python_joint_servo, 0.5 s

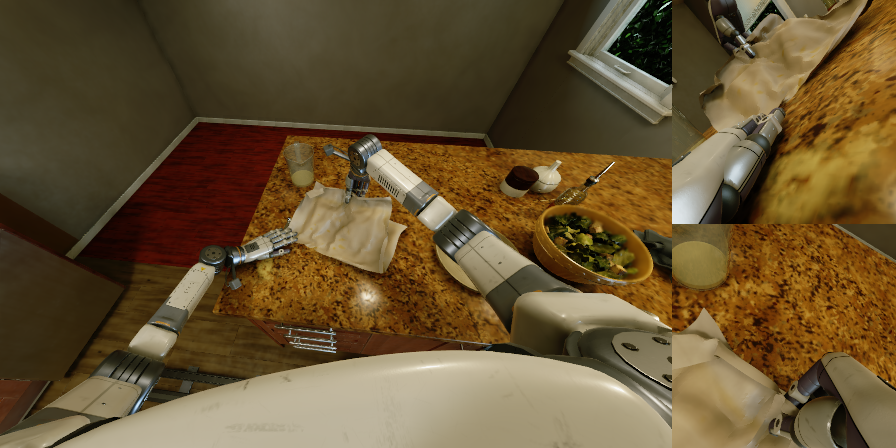R joints 52 18 -46 67 37 -84 56, 655 -139 1020, -29 27 -92, 86 -35 -37, 0, tips 14 42 126, 19 54 127, 3 48 126, -13 47 122, -28 49 109. L joints 20 25 -30 65 -82 48 95, 550 136 868, 17 -37 -91, -41 82 -41, 29, tips 56 -104 74, 27 -143 97, 5 -153 102, -18 -145 97, -40 -123 85. Torso joints 894. Base. Head -9 53. Camera 122 -12 1598, 59 -9 -80, -16 -99 0
right.servo_j([0.903, 0.323, -0.801, 1.173, 0.646, -1.466, 0.985])
right.gripper.move(0.000)
right.move_thumb(0.014, 0.042, 0.126)
right.move_index(0.019, 0.054, 0.127)
right.move_middle(0.003, 0.048, 0.126)
right.move_ring(-0.013, 0.047, 0.122)
right.move_little(-0.028, 0.049, 0.109)
left.servo_j([0.346, 0.442, -0.522, 1.131, -1.427, 0.842, 1.651])
left.gripper.move(0.029)
left.move_thumb(0.056, -0.104, 0.074)
left.move_index(0.027, -0.143, 0.097)
left.move_middle(0.005, -0.153, 0.102)
left.move_ring(-0.018, -0.145, 0.097)
left.move_little(-0.040, -0.123, 0.085)
torso.move(0.894)
base.move(0.000, 0.000, 0.000)
head.move(-0.159, 0.926)

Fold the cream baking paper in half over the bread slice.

right.servo_j([0.895, 0.329, -0.800, 1.202, 0.645, -1.481, 0.999])
right.gripper.move(0.037)
right.move_thumb(0.015, 0.018, 0.124)
right.move_index(0.021, 0.072, 0.126)
right.move_middle(0.004, 0.073, 0.125)
right.move_ring(-0.013, 0.074, 0.122)
right.move_little(-0.028, 0.074, 0.109)
left.servo_j([0.352, 0.444, -0.534, 1.126, -1.442, 0.841, 1.667])
left.gripper.move(0.027)
left.move_index(0.027, -0.142, 0.099)
left.move_middle(0.006, -0.149, 0.106)
left.move_ring(-0.018, -0.142, 0.100)
head.move(-0.161, 0.926)
